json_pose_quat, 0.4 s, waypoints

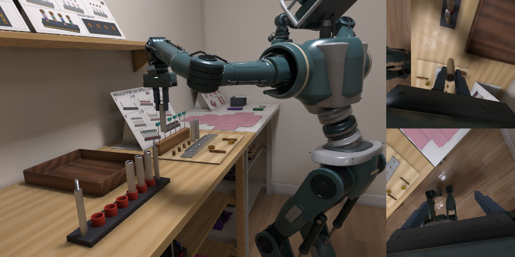R 361 -208 343, 0 0 -100, 0 -100 0, 110. L 339 508 228, 0 1 -100, 87 48 1, 21. Base. Camera -529 1016 377, 78 -58 -23, -60 -80 -5
{"right": {"position": [0.361, -0.208, 0.343], "rotation": [0.001, -1.000, 0.000, 0.000], "gripper": 0.110}, "left": {"position": [0.339, 0.508, 0.228], "rotation": [0.000, 0.508, 0.862, 0.004], "gripper": 0.021}, "base": [0.000, 0.000, 0.000]}

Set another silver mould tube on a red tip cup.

{"left": {"position": [0.255, 0.625, 0.258], "rotation": [-0.003, 0.508, 0.862, 0.005], "gripper": 0.010}}
